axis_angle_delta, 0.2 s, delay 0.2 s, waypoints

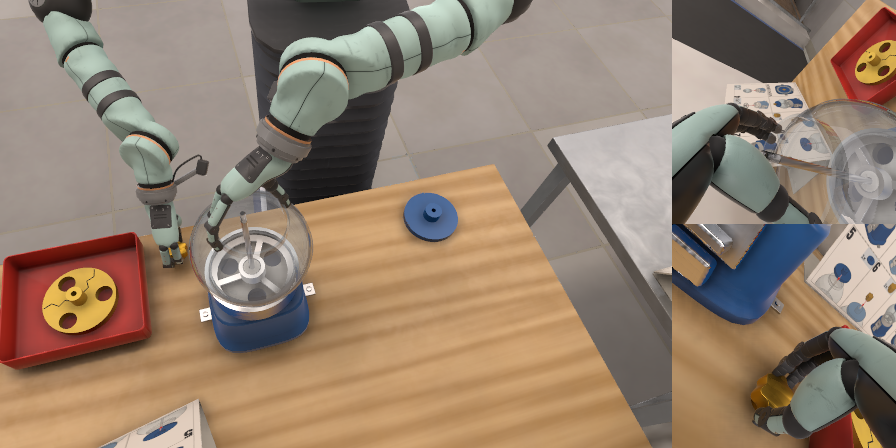R 438 -331 21, 0 0 -100, 100 -4 0, 29, tips 13 17 105, 18 58 105, 3 58 105. L 546 -183 286, 22 3 -98, -47 88 -8, 81, tips 13 16 101, 17 -93 102, 4 -91 105. Camera 862 -159 825, -48 14 -86, 15 99 8

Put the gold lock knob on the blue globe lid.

right position: 0.0 0.1 0.1; gripper: 1.5; thumb: 0.1 1.6 -0.3; index: -0.1 -1.0 -0.3; middle: 0.1 -0.5 -0.1
left position: 0.1 -0.3 -0.2; rotation: 0.93 0.37 -0.02 1.9; thumb: -0.2 -1.1 0.3; index: -0.1 1.3 0.4; middle: 0.1 0.9 0.1
